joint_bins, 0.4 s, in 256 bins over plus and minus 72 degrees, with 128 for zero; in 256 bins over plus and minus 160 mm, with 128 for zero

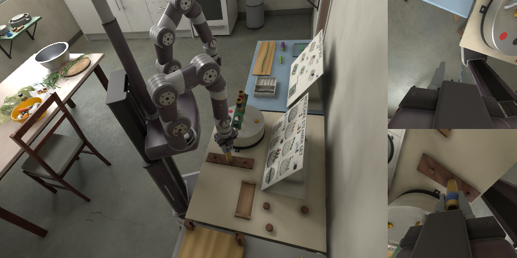R joints -15 0 75 106 -1 0 87, 247 -139 117, 0 0 -100, -95 -32 0, 30. L joints 27 8 32 124 1 17 -46, 291 306 228, 0 -1 -100, -32 -95 1, 36. Torso joints 820. Base. Camera 182 -858 1116, -6 67 -74, 97 -14 -21

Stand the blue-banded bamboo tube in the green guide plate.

128 124 127 131 128 131 128 55 128 128 128 128 128 128 128 97 128 128 128 128
